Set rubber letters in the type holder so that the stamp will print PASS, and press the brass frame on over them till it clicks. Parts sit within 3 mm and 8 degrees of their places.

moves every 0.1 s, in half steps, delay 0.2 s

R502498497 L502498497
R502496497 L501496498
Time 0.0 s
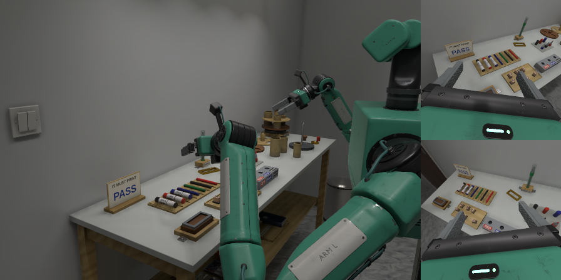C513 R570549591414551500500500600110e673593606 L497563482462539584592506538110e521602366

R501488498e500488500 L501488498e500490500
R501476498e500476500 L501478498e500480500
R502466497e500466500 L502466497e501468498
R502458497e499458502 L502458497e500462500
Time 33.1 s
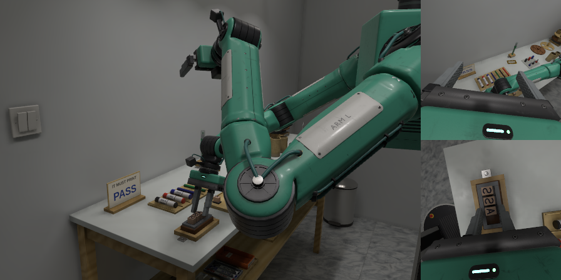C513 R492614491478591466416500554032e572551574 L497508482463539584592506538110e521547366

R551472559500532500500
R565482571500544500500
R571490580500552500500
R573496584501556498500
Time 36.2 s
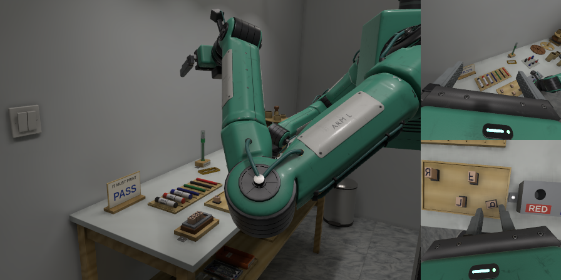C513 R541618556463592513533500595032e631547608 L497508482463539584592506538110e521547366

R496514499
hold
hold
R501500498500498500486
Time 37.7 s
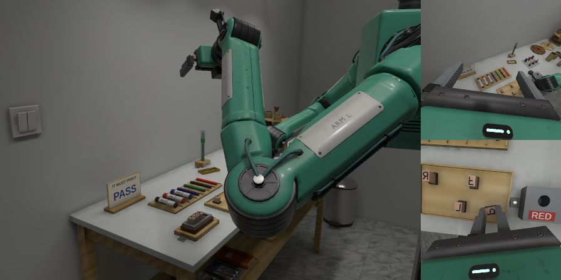C513 R539615556463592512531500595020e630547608 L497508482463539584592506538110e521547366

R470458455499474502500e458494498
R459470440500462500500
R451480427500452500500
R445490418499446502500
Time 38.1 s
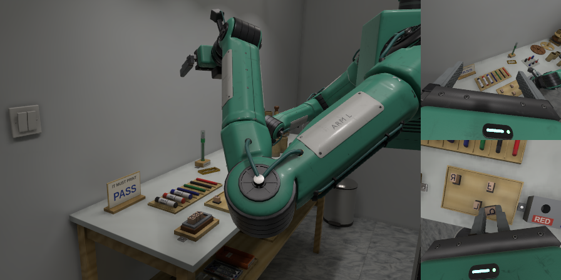C513 R533606547461592505513500599020e622546608 L497509482463539584592506538110e521547366

R441494416499444502500
R441498416499442502500
R444498415500442500500
R444498415500444500500e415498461
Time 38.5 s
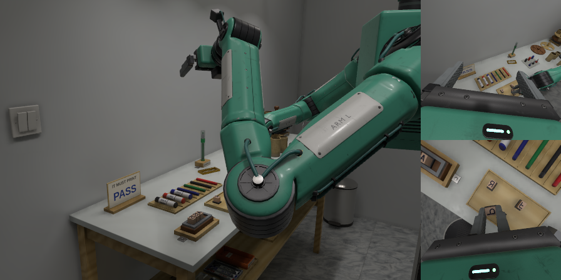C513 R520605530462592489473500596020e607548602 L497508482463539584592506538110e521547366

R441498416499444502500
R442500419499444502500
R443502417499444502500
R446506419500450500500
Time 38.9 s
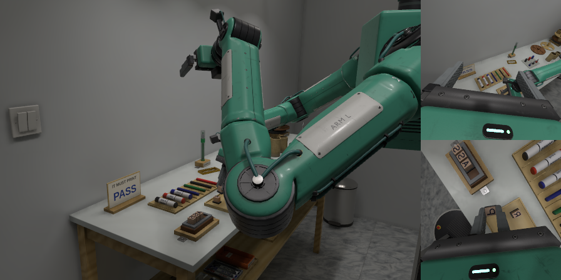C513 R507605512470592475436500577020e589548593 L497508482462539584592506538110e521547366

R449514426500460500500
R462524445500476500500
R478528465499490502500
R491526484
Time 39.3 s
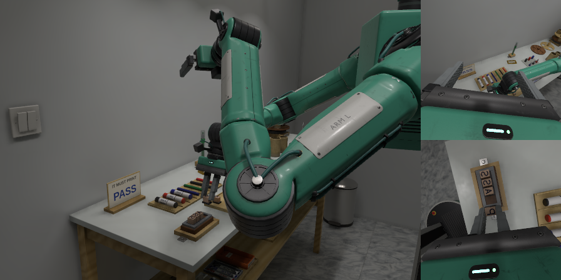C513 R496608497479592467416501555020e575548580 L497509482463539584592506538110e521547366

R501520496
R503512502
R503508502
hold
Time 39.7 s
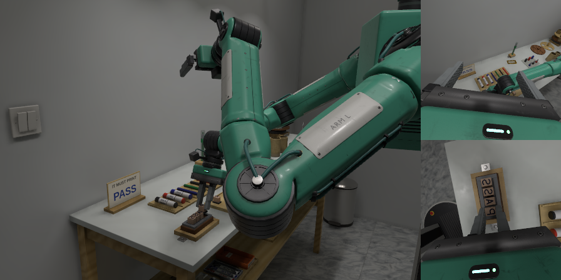C513 R495613495479592466416500554020e574551577 L497508482463539584592506538110e521547366

hold
hold
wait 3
R503498502
hold
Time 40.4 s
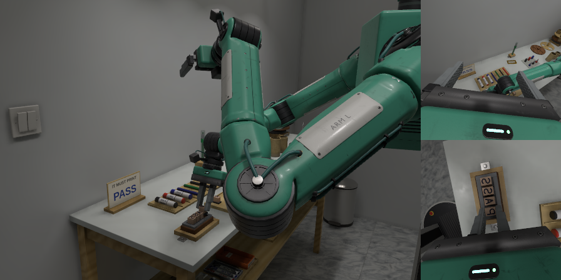C513 R495614495479592467416500554020e574551577 L497508482463539584592506538110e521547366

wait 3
R503500499500498500500
R503502499
R502502501
R502502501
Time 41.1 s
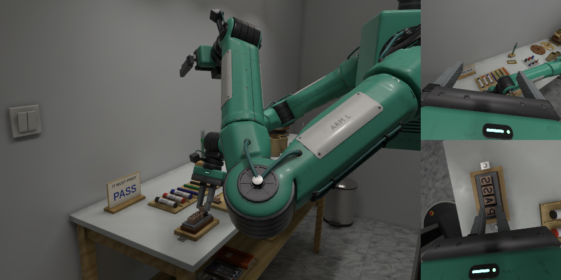C513 R495614495479592466416500554020e574551577 L497508482463539584592506538110e521547366

R502504501
R503504499
R503504499
R503504499
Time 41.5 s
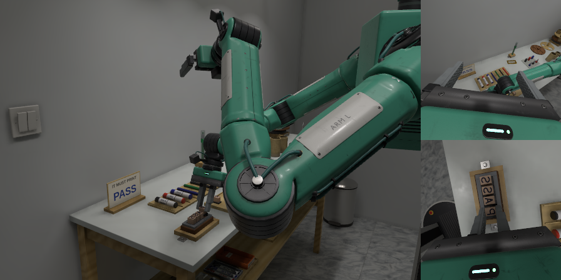C513 R495615495479592466415500553020e574551577 L497508482463539584592506538110e521547366

R503506499
R503504499
R502502501
R502500501
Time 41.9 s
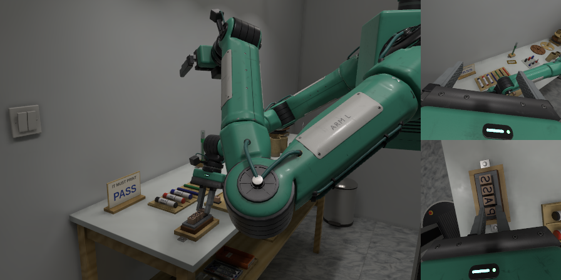C513 R495617495479592466415500553020e575552576 L497508482463539584592506538110e521547366

hold
R503500499
hold
R503500499500500500512
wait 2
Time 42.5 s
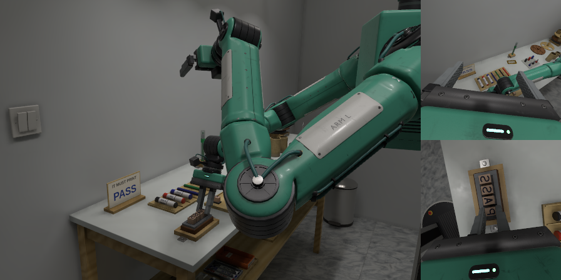C513 R495617495479592466416500553024e575552576 L497508482463539584592506538110e521547366

hold
R502494501
R502478501
R502460504500500500540
R504444515500504500540
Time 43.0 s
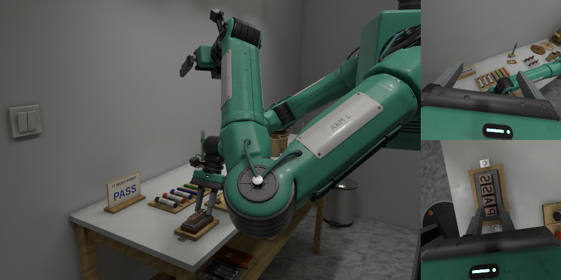C513 R495616495479592466416500553032e574551577 L497508482463539584592506538110e521547366

R505440532500508500540
R505446557500518500540
R508460581500528500536
R511474600500540500500
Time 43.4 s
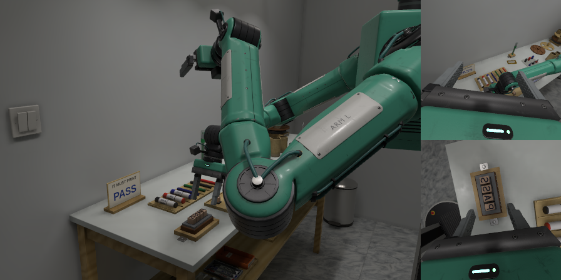C513 R495605499477592467418500557084e577547583 L497508482463539584592506538110e521547366

R513486611499550502500
R513494616499556502500
R512498617500558500500
R510500616500556500500e553488539
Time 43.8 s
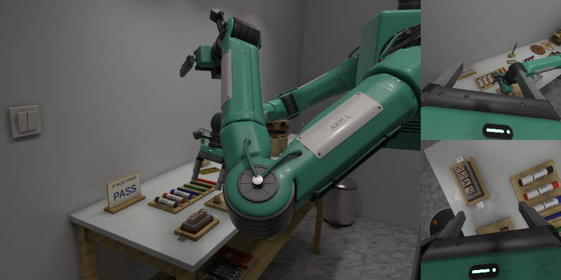C513 R498601521468591476440500580110e589544595 L497508482463539584592506538110e521547366

R510500616502556501500e551486535
R511498614502556501500
R513498616502556501500
R513500616502556501500
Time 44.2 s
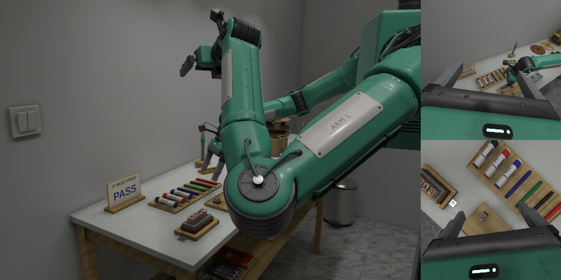C513 R500601546460591491478500597110e601542603 L497508482463539584592506538110e522547366

R512498617502556501500
R510500616500556500500
R509498618502556501500
R510498616502556501500e515490510
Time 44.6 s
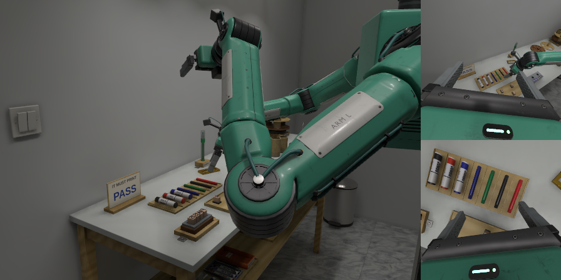C513 R502601571459591508519500598110e610540607 L497508482463539584592506538110e522547366

R511500614502556501500e509490508
R510506616502556501500
R506514611503554499500
R501530600503548499500
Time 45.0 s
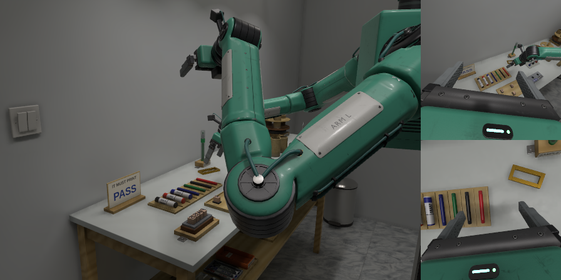C513 R504601596465591524557501582110e613539609 L497508482463539584592506538110e521547366

R494544586502538501500
R492550565502524501500
R489548544502514501500
R490536525
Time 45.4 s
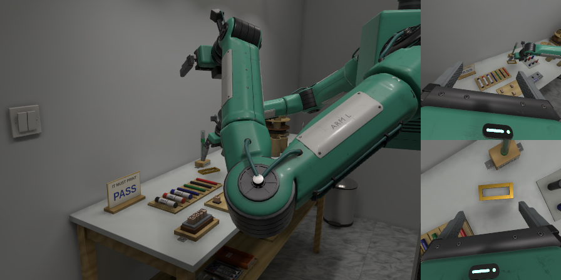C513 R504609617474591534580500560110e609542606 L497508482463539584592506538110e521547366

R494524513
R498510503
hold
hold
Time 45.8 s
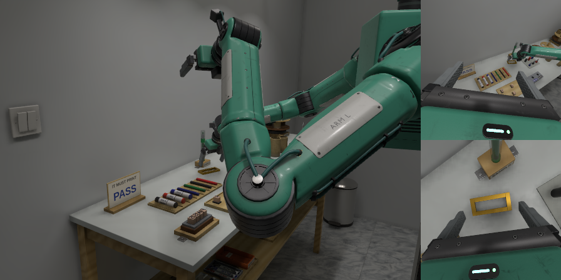C513 R502616622476590535582500557110e607544604 L497508482463539584592506538110e521547366

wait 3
R501498496
hold
hold
R501496498
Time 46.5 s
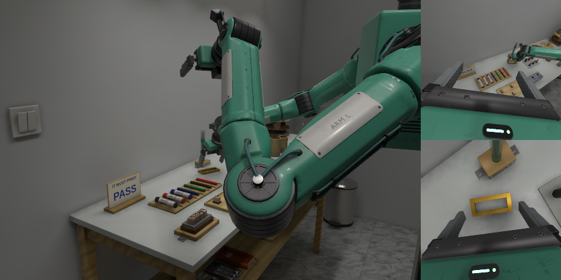C513 R502617622476590535582500557110e607544604 L497508482463539584592506538110e521547366

hold
R500500500
R497516505
R492534512500502500500
R491538513
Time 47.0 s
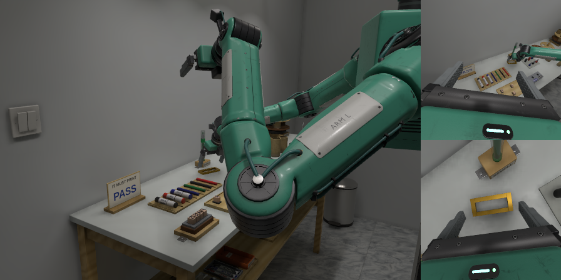C513 R501618622475590535582500557110e606545603 L497508482463539584592506538110e521547366

R493530510
R498516506
R499508502
R500502500
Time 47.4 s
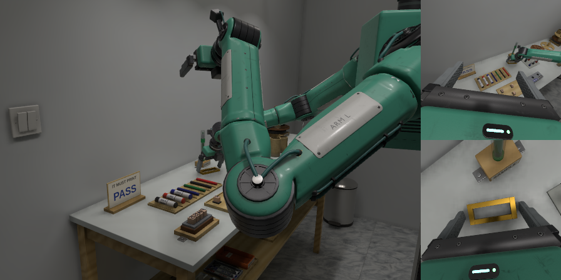C513 R499625625476591535583500556110e603548600 L497509482463539584592506538110e521547366

hold
hold
R503498499500500500460
R503498499500500500460
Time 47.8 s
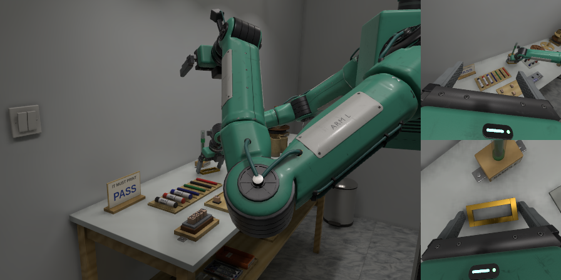C513 R499626625476590535583500556110e602548600 L497508482463539584592506538110e521547366

R501498498500500500460
R501498498500500500490
R501498498500500500490
R501498498500500500490
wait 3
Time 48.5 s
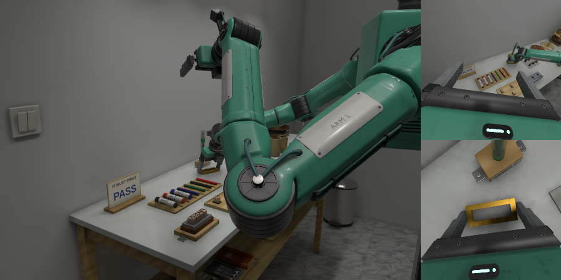C513 R499626625476590535583500556099e602548600 L497508482463539584592506538110e521547366

hold
R503476499
R502452497
R502420494
R500402486500498500500
R498398472500496500500
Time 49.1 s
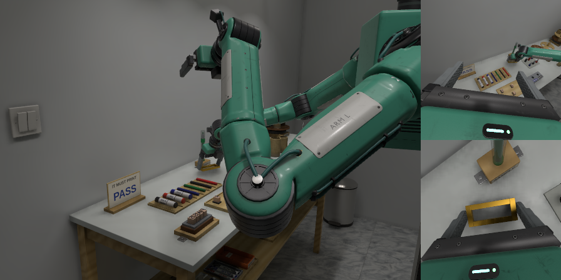C513 R499617624476590535583500556099e604545603 L497509482463539584592506538110e521547366

R498412453500496500500
R496430432500494500500
R496450417500492500500e487488501
R495470397500490500500
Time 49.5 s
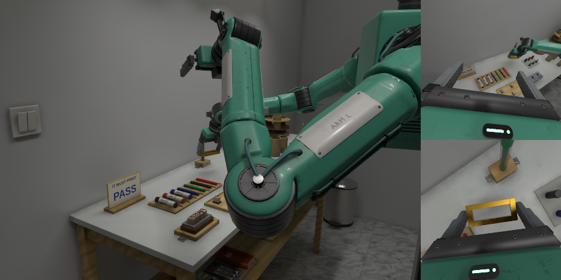C513 R499599615475590534581500559099e606539606 L497508482463539584592506538110e521547366

R495484383500490500500
R494494375500490500500
R493498372500488500500
R493498372500488500500
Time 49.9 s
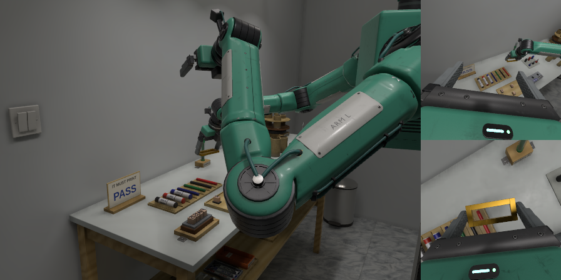C513 R497595592472590533576500565099e601541604 L497508482463539584592506538110e521547366

R493498372498488499500
R493498372498490499500
R493498372500490500500
R493496372500488500500
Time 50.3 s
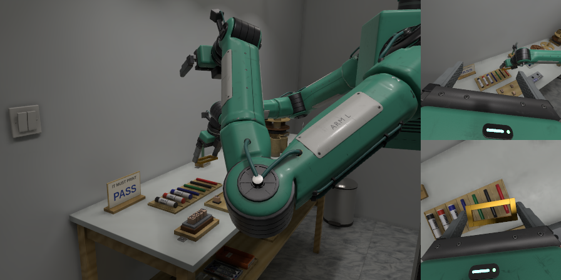C513 R495595565470591530571500571099e593546596 L497508482463539584592506538110e521547366

R495498373500488500500e445516445
R495498373499488502500
R495498373499488502500
R495496373500488500500
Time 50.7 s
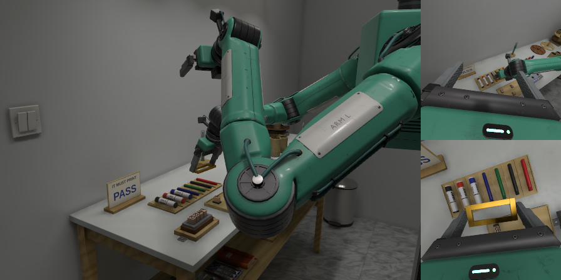C513 R493595538467590528565500576099e582550585 L497508482463539584592506538110e521547366

R493498372500488500500e434492433
R492500373500490500500e433484432
R494506377497490501500e434476430
R498522387498492499500e448490428
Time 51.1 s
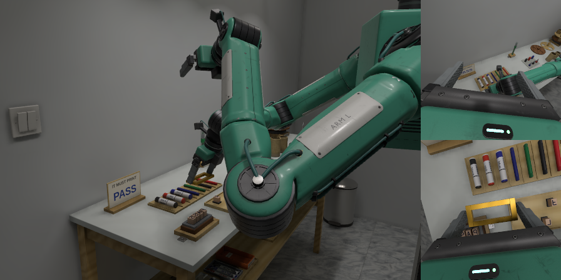C513 R491595511465590525558499581099e569550570 L497508482463539584592506538110e521547366

R498536404500494500500e465506427
R499548434
R500548464499498502500
R503538488
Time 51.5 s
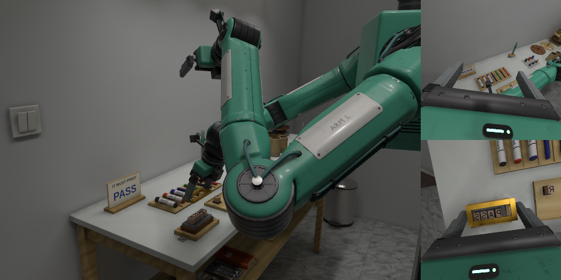C513 R490603491465590524554499584099e561551556 L497508482463539584592506538110e521547366

R504524498
R503514502
R503510499
hold
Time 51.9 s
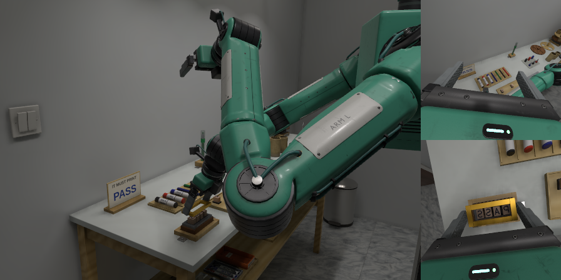C513 R490609489464590523554500584099e562553554 L497508482463539584592506538110e521547366

hold
hold
hold
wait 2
R504498505
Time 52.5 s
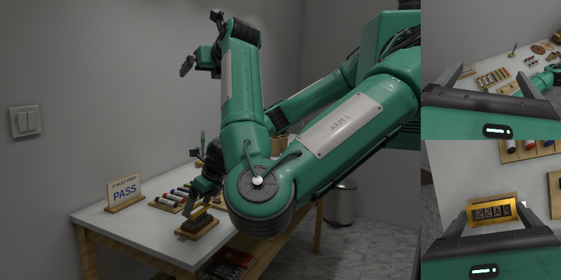C513 R490610489464590523554500584099e562554553 L497508482463539584592506538110e521547366

hold
hold
hold
R503500502
R503502502
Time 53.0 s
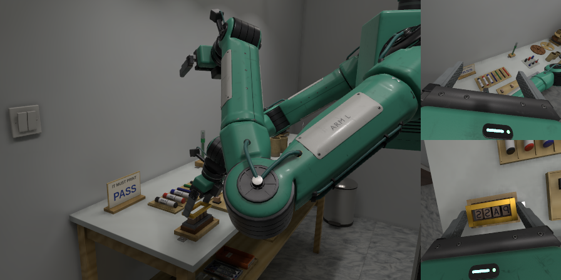C513 R490610489464590523554500584099e562554554 L497508482463539584592506538110e521547366

R503504502
R504502501
R504504501500498500500
R503504502
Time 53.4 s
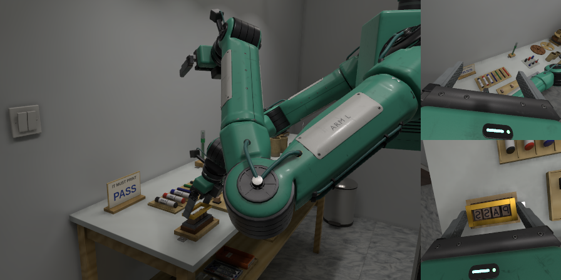C513 R490611489464590523554500584099e562554554 L497508482463539584592506538110e521547366

R503506502
R502506501
R503510499
R503512499
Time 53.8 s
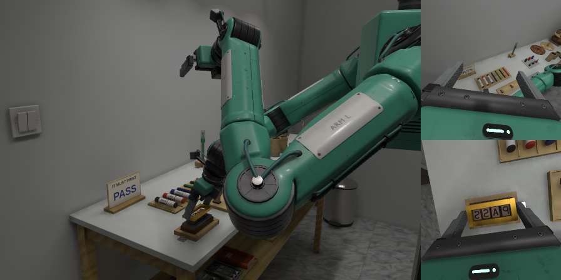C513 R490613490464590523553500585099e563555554 L497508482463539584592506538110e521547366

R504512501e497498498
R503510502e493490500
R503508502e490486500
R502506501e491488499
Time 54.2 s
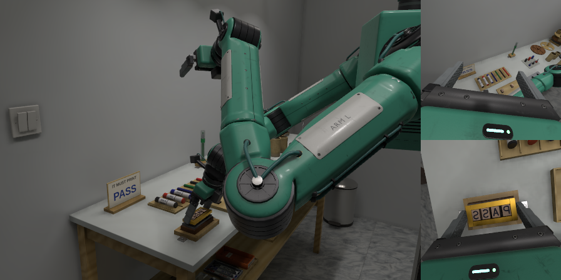C513 R490616489464590523553500585099e562554553 L497508482463539584592506538110e521547366

Re494492498
hold
hold
R502504501
